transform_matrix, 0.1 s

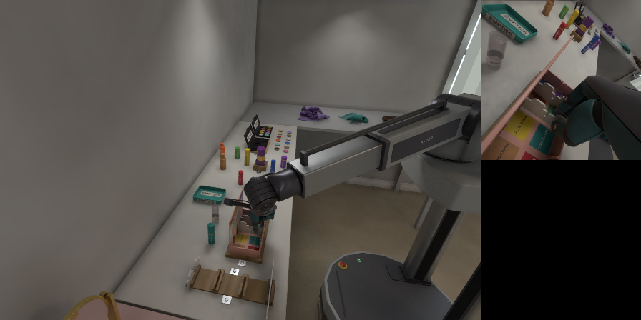R 650 261 826, 2 3 -100, -5 -100 -3, 0, tips 14 40 122, 23 54 121, 6 54 122, -8 29 64, -17 31 57. Base. Camera 602 887 1391, 15 -88 -46, -98 -18 2
matrix: 0.998 -0.053 0.017 0.650 -0.053 -0.998 0.031 0.261 0.015 -0.032 -0.999 0.826; gripper: 0.000; thumb: 0.014 0.040 0.122; index: 0.023 0.054 0.121; middle: 0.006 0.054 0.122; ring: -0.008 0.029 0.064; little: -0.017 0.031 0.057
base: 0.000 0.000 0.000

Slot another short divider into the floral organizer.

matrix: 0.998 -0.053 0.016 0.649 -0.054 -0.998 0.033 0.261 0.014 -0.033 -0.999 0.818; thumb: 0.015 0.047 0.119; index: 0.022 0.050 0.120; middle: 0.006 0.050 0.121
